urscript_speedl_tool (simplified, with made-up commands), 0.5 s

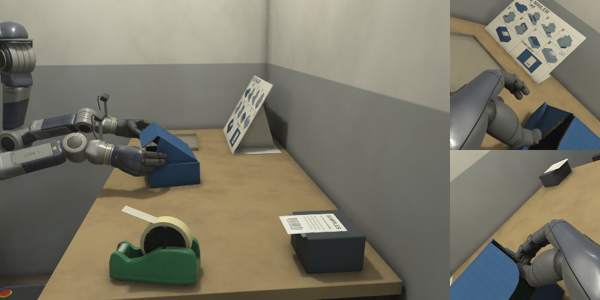R -191 331 1096, 73 29 62, 65 0 -76, 1, tips 16 36 124, 23 52 126, 7 52 125, -10 43 56, -22 42 51. L -256 318 1350, 85 33 -42, -44 1 -90, 59, tips 15 -9 125, 24 -84 125, 7 -84 125, -10 -40 66, -21 -40 59. Base. Camera 422, 0 27 96, 100 1 0

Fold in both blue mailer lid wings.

right: speedl(in_tool([0.000, -0.001, 0.000, 0.00, 0.00, 0.00]), a=5)
right: rq_move(255)
right: set_thumb([0.000, 0.000, 0.000])
right: set_index([0.000, 0.000, 0.000])
right: set_middle([0.000, 0.000, 0.000])
right: set_ring([0.000, 0.000, 0.000])
right: set_little([0.000, 0.000, 0.000])
left: speedl(in_tool([0.075, 0.001, -0.011, -0.39, -0.45, 0.27]), a=5)
left: rq_move(100)
left: set_thumb([0.000, 0.000, 0.000])
left: set_index([0.000, 0.000, 0.000])
left: set_middle([0.000, 0.000, 0.000])
left: set_ring([0.000, 0.000, 0.000])
left: set_little([0.000, 0.000, 0.000])
set_base([0.000, 0.000, 0.000])
